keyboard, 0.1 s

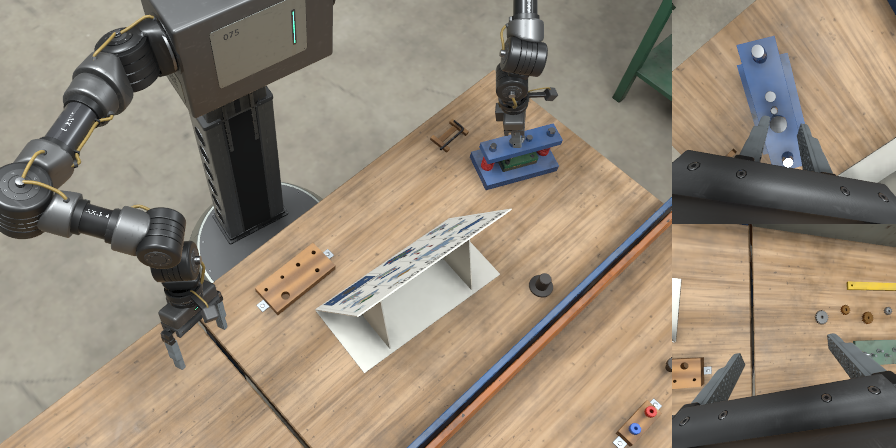R -250 1407 509, 12 91 -40, -58 -26 -77, 110. L 465 1531 1094, 27 96 -4, -17 0 -99, 38. Base. Camera 1679, 1 88 48, 100 -1 0

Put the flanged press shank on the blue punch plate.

L> d15 r5 s16 e3 l1
